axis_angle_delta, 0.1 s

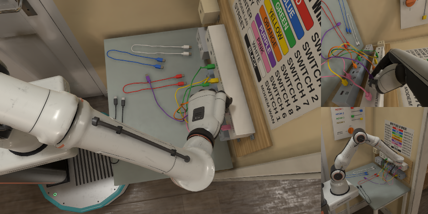R 674 -102 244, 66 7 -75, 6 99 15, 0, tips 23 51 176, 23 82 178, 9 64 89, -15 61 79, -31 60 72. Camera 451 -270 920, 7 32 -95, 97 -24 -1

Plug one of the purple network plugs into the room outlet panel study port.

position: 0.0 0.0 -0.1; rotation: -0.94 -0.02 0.34 3.0; gripper: 0.0; thumb: 0.2 2.0 -0.7; index: 0.3 -1.9 -0.7; middle: 0.0 0.0 0.0; ring: 0.0 0.0 -0.1; little: 0.1 0.0 0.0
